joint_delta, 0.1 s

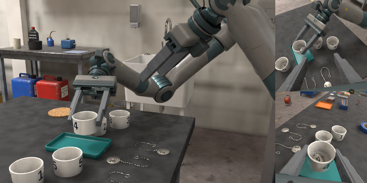R joints 41 21 -14 85 -116 69 -34, 805 -158 83, 56 68 -48, 77 -64 -1, 68. L joints 58 9 -29 102 -115 98 -10, 654 -50 218, 21 -68 -71, -95 -30 0, 70. Torso joints 694. Camera 1071 500 360, -53 -80 -27, -83 55 1

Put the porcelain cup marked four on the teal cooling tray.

R511492496449504480464491 L500500500500500501500500
